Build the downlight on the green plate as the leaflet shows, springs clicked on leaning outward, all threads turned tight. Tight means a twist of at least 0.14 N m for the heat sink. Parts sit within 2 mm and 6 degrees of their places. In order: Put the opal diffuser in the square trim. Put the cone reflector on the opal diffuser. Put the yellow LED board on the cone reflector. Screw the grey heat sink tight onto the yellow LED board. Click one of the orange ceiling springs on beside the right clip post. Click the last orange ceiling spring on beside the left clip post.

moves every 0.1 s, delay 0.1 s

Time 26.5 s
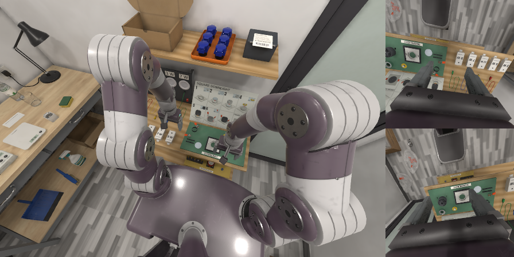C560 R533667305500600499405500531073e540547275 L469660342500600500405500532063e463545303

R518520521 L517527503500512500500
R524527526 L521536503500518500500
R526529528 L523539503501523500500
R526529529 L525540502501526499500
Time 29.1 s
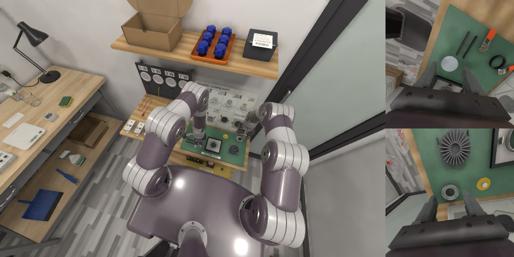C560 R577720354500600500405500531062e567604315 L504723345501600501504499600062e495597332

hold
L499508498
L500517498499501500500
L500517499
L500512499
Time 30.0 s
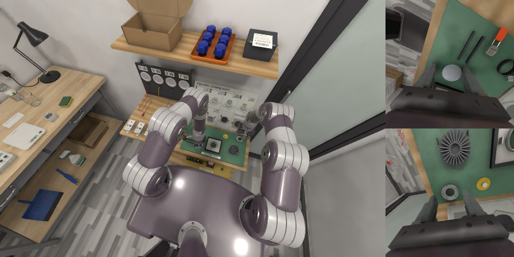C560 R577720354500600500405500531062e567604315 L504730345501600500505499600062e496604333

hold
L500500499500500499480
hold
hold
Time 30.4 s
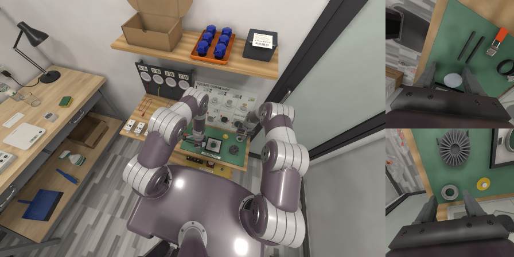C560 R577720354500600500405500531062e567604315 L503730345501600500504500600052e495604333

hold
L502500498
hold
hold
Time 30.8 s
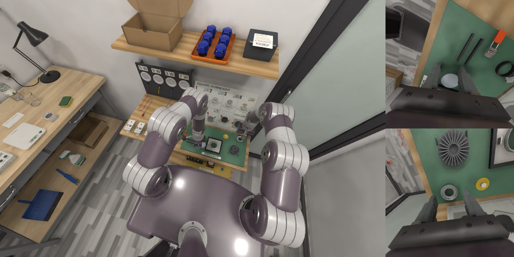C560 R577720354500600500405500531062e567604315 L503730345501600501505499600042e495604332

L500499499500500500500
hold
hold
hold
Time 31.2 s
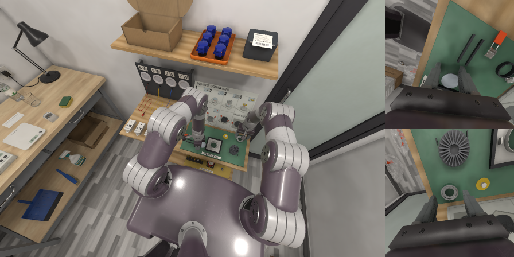C560 R577720354500600500405500531062e567604315 L503730345501600500504499600042e495604333

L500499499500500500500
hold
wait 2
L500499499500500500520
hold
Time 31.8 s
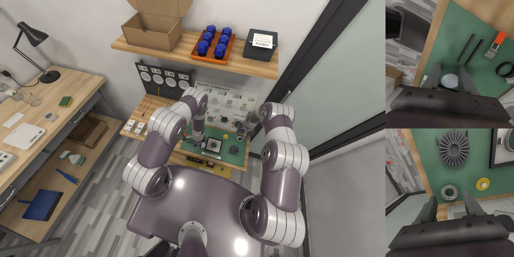C560 R577720354500600500405500531062e567604315 L503730345501600500504500600042e495604333

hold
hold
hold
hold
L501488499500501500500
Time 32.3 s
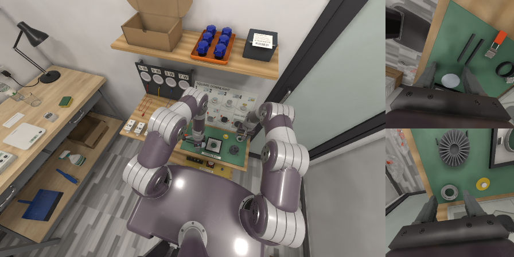C560 R577720354500600500405500531062e567604315 L503730345501600500504500600062e495604333

L503476499500502500500
L509475501500506500500
L515481503500511500500
L518494503500512500500
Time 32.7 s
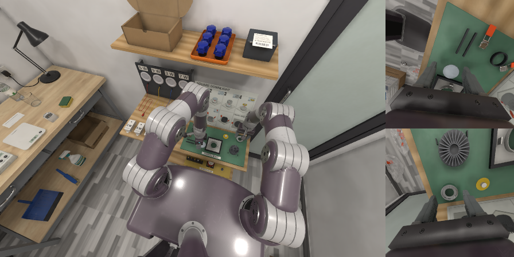C560 R577720354500600500405500531062e567604315 L506722345501600500511499599062e496597331

L518507503500510500500
L510508502
hold
hold
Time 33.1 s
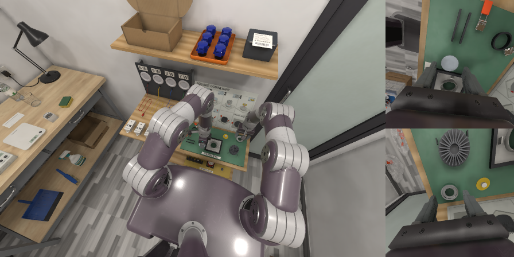C560 R577720354500600500405500531062e566604315 L512723347501600500522500598062e499599330

L499499498
hold
hold
L499509500
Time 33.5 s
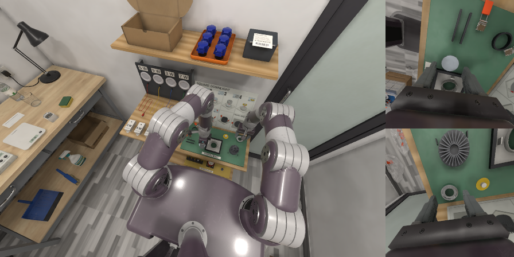C560 R577720354500600500405500531062e567604315 L512723346501600500522500598062e500599330

L499517499
L500517499
L500512499
L499506499
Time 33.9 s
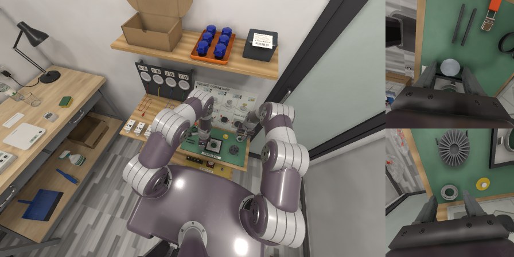C560 R577720354500600500405500531062e566604315 L512730346501600500522500598062e500604331

L499501499
L499501499
hold
L499501499500500500480
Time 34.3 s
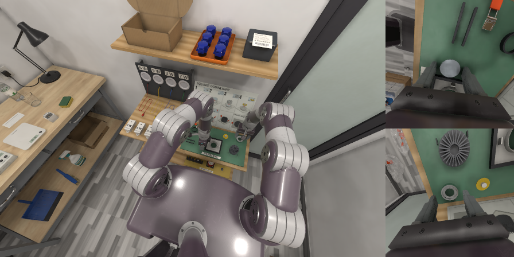C560 R577720354500600500405500531062e566604315 L512730347501600500522499598062e500606331

L499500499
hold
hold
L499491499
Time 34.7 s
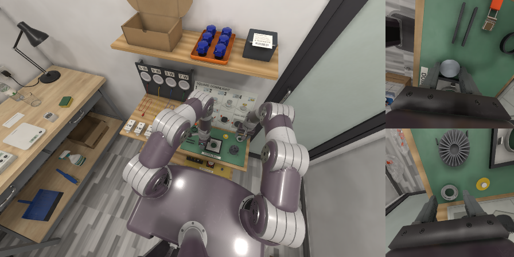C560 R577720354500600500405500531062e566604315 L512730346501600500522499598046e500606331

L500481499500500500494
L502469499
L508463498
L523471497
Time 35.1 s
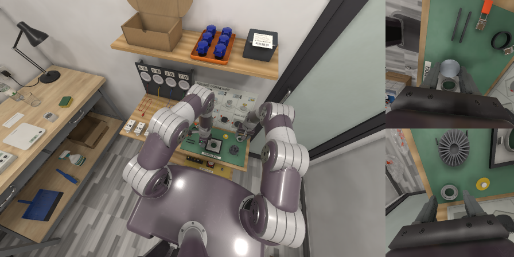C560 R577720354500600500405500531062e567604315 L513720346501600501522499598046e500598329

L537486497
L540502497
L535513497
L521517498
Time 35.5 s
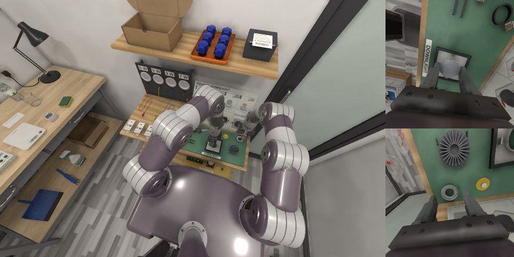C560 R577720354500600500405500531062e566604315 L528717345500600500522500598046e507595324

L507516498
L500509499
hold
hold
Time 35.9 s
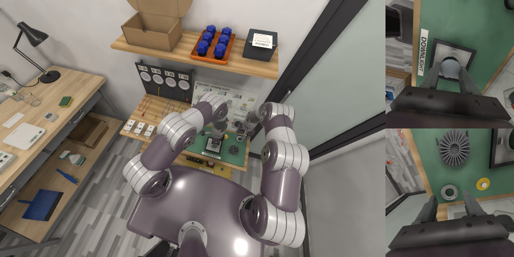C560 R577720354500600500405500531062e566604315 L532722345501600500522500598046e510602323

hold
L500500499
L500502499
L500504499501500499500
L500504499
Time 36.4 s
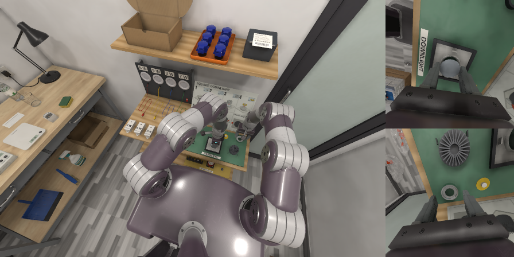C560 R577720354500600500405500531062e566604315 L532723345501600500522500598046e510602324

L500504499501501500500
L500505499502501500500
L500505499
L499504500
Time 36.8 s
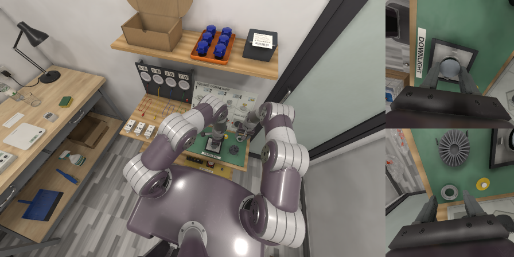C560 R577720354500600500405500531062e566604315 L532725345501600502523498597046e511604323

L499502500
L499501500
hold
hold
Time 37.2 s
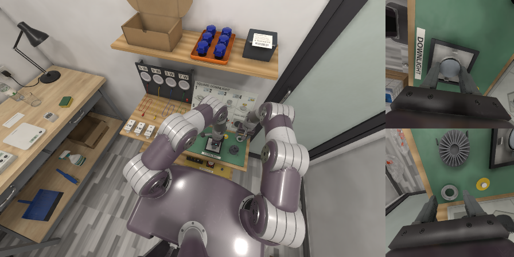C560 R577720354500600500405500531062e566604315 L532727345501600502523497597046e511605324

L499499500500500500500
hold
hold
hold
hold
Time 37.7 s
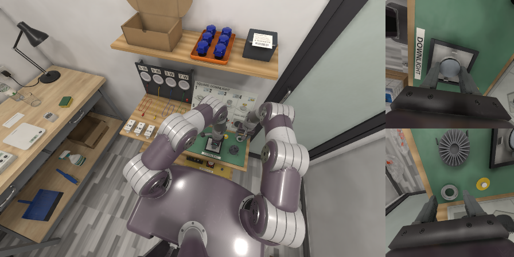C560 R577720354500600500405500531062e566604315 L532727345501600502523498597046e511605323

L500499499500500500510
L500499499500500500507
hold
hold
hold
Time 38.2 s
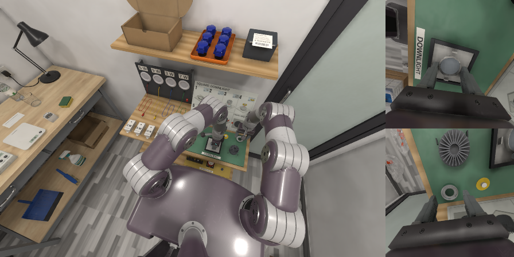C560 R577720354500600500405500531062e566604315 L532727345501600502523498597053e511605323

hold
R500505499 L497489501501502500500
R500512499 L494480505501506500476
R499515499 L485481518500513500500
R499515500500500500500 L475488533499520500500
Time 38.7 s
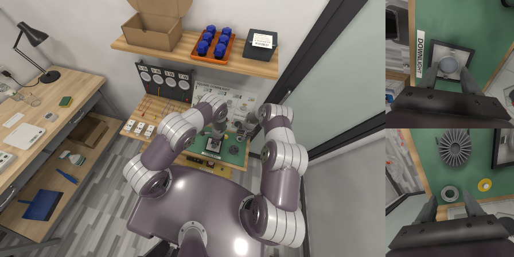C560 R577723354500600500405500531062e567607316 L531722346501600503527497596052e510601324

R499513500 L470495541499525501500
R499509500500500500480 L468500544500528501500
L467502544500530501500
L467502543500529501500
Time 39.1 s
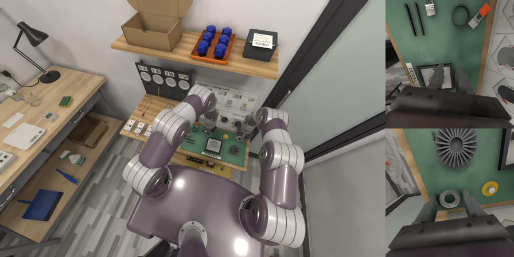C560 R577729354500600499405500531050e567613316 L519719363502600501559498580029e499601333

L468502543500526501500
L470502541501523500500
R500499499500500500494 L475501533501517500500
L483500522501509501500
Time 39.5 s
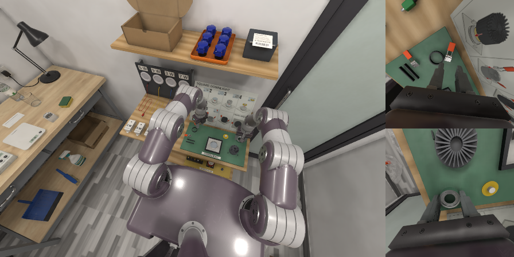C560 R577729354500600500405500531047e567613316 L506721382501600500586499550029e488609342

L492500511501504501500
L498500503
L500499499
hold
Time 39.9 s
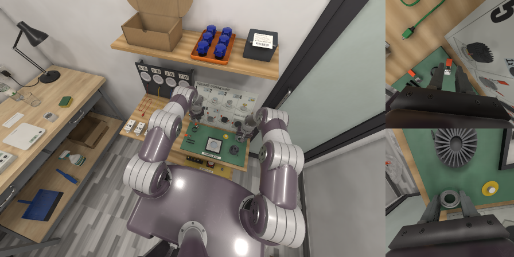C560 R577729353500600499405500531047e567613316 L501721389501600500591499542029e485612344

R499498499
R498489499
R495481498
R481479494
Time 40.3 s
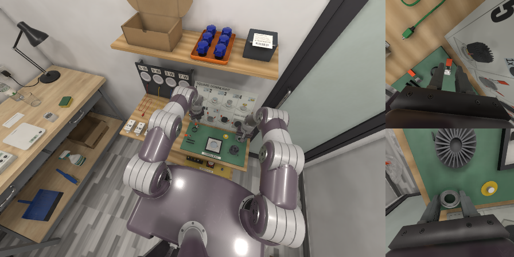C560 R577727353500600500405500531047e567611315 L501721389501600501590499543029e484612343

R465482490
R454489489
R451497488
R450500488
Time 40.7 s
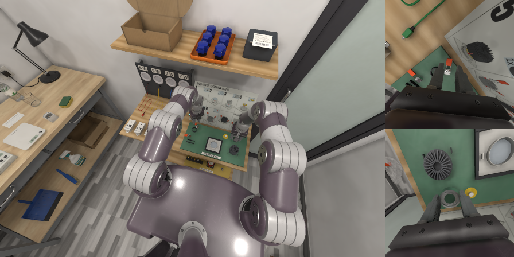C560 R564720351501600500405501531047e558601316 L501721389501600501590499543029e485612344

R451501489
R451502487
R453501488
R463500490
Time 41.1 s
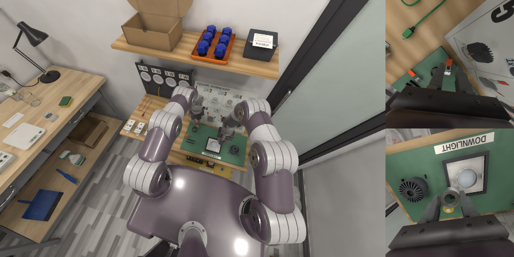C560 R542721346501600499405501530047e543600315 L501721389501600501590499543029e485612344

R475500493
R487500496
R497500499500500501500
hold
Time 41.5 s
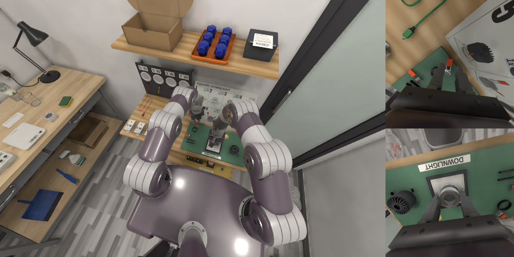C560 R531721343501600499405501531047e535599314 L502721389501600501590499543029e485612344

R501499499
hold
hold
hold
R501499498
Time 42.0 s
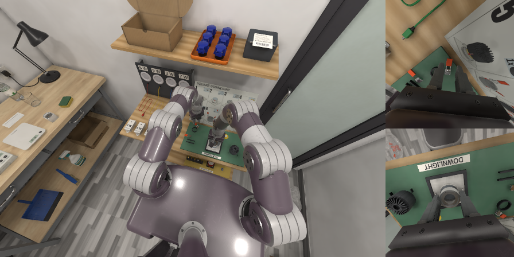C560 R531721343500600499405500530047e535599314 L501721389501600501590499543029e485612344

hold
hold
hold
R500501499
R500503499
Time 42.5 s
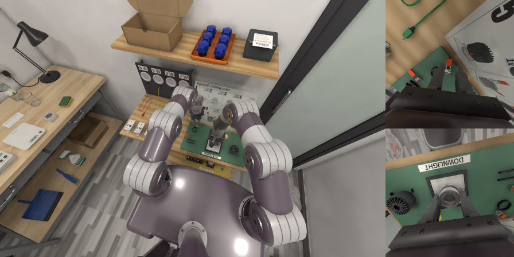C560 R531721343500600499405500530047e535599314 L501721389501600501590499543029e485612344

R501504499
R501504500
R501504500
R501505499
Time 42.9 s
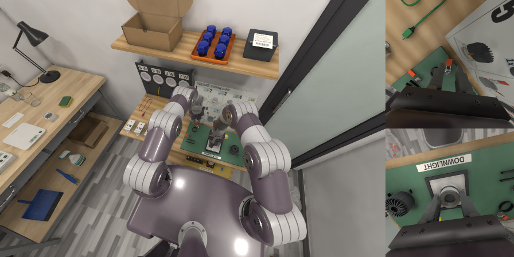C560 R531723343500600499405500530047e535601314 L501721389501600501590499543029e485612344

R501505498
R501505499
R500504499
R500504499
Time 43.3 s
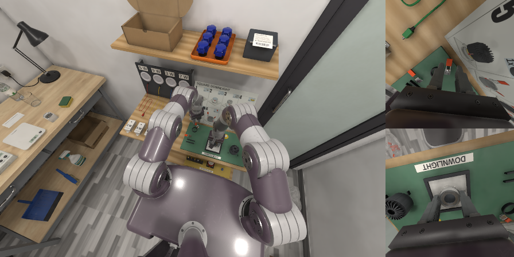C560 R531726343500600499405500530047e536604315 L501721389501600501590499543029e485612344

R500503498
hold
hold
R500499499500500500510
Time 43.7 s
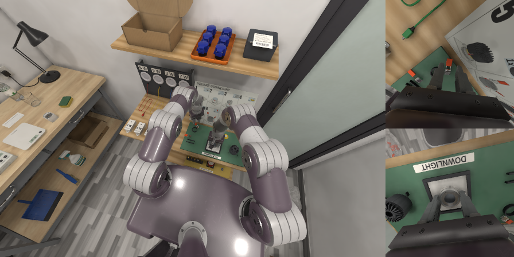C560 R531727343500600499405500530047e536605315 L501721389501600501590499543029e485612344

hold
hold
hold
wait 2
R501491499500499500500
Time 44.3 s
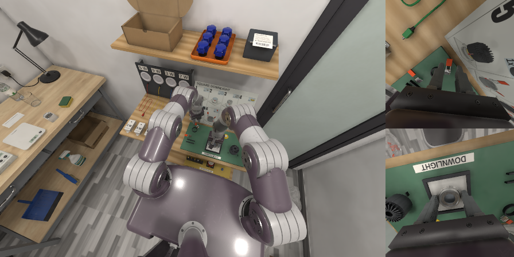C560 R531727343500600499405500530057e535605315 L501721389501600501590499543029e485612344

R503482500500498500473
R511477506500496500500
R521478514500493500500
R529488521500490500500
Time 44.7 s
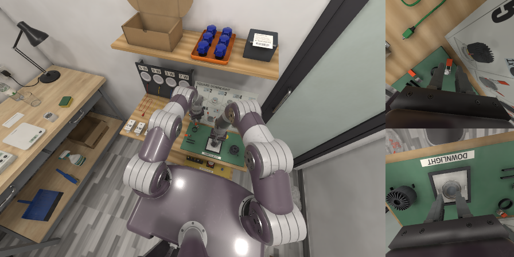C560 R534719346500600500403500526030e538600315 L502721389501600501590499543029e485612344

R535499526500489500500
R536504526500489500500
R532505523500490500500
R523507516500493500500
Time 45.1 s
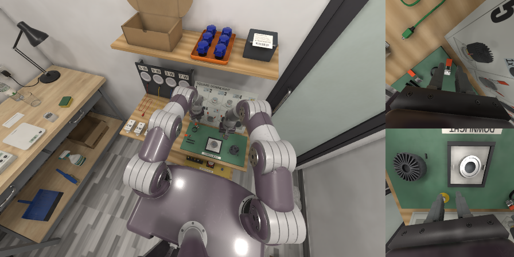C560 R549719357499600499400499509030e547602317 L501721389501600501590499543029e485612343

R514508509501496499500
R506506503
hold
hold
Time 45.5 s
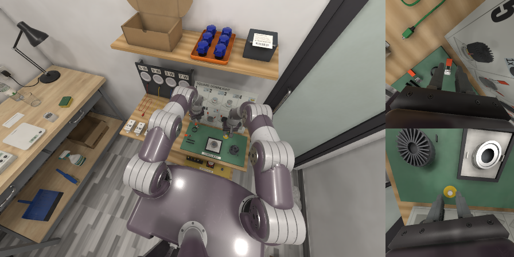C560 R554722360500600499400500504030e552609318 L501721389501600501590499543029e485612344

hold
R500509500
R499518500 L500499499
R499518500
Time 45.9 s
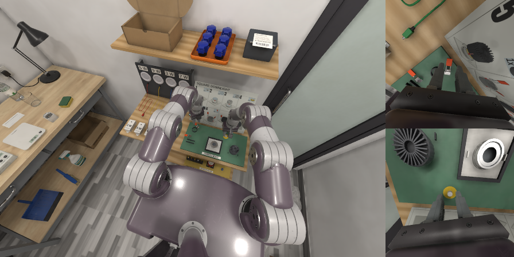C560 R554725361500600499400500504030e552611318 L501721389501600501590499543029e485612344

R500513499
R500507498
hold
hold
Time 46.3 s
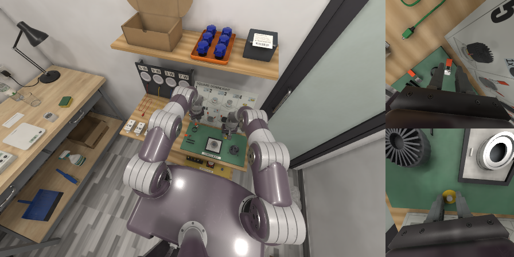C560 R554730360500600499400500504030e552617318 L501721389501600501590499543029e485612343

R500499499500500500470
hold
hold
hold
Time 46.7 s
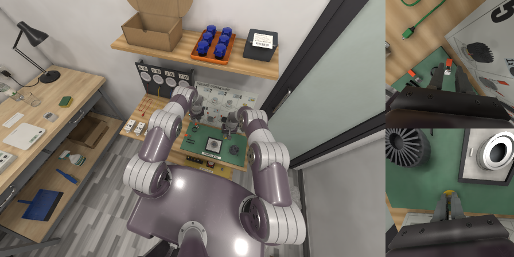C560 R554730361500600499400500504012e552617318 L501721389501600501590499543029e485612344

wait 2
R498487498
R495477495
R482476484
R467482474
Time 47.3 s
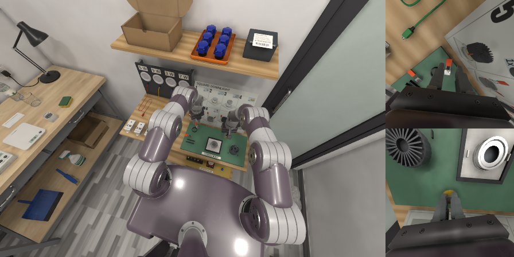C560 R553726360500600500400500504012e551611318 L501721389501600501590499543029e485612343

R460489469
R459495468
R467498474
R477499481
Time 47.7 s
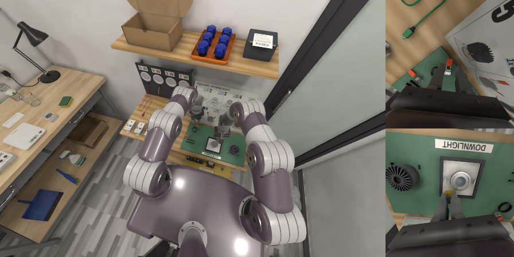C560 R537720348501600500400501504012e540601315 L501721389501600501590499543029e485612344

R488500489
hold
hold
hold
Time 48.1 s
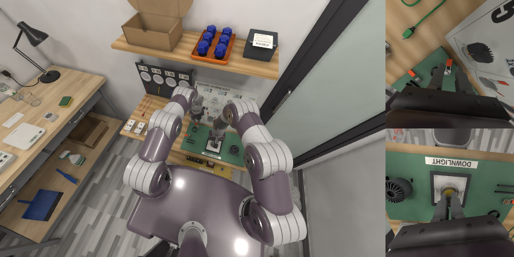C560 R531720343500600499400500504012e536599314 L501721389501600501590499543029e485612344

hold
hold
R500501499
R501504500
R501505500
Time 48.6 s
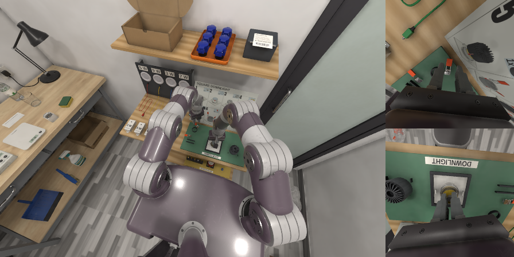C560 R531721343500600499400500504012e536599314 L501721389501600501590499543029e485612344

R501505499
R500504499
R500504500
R500505499
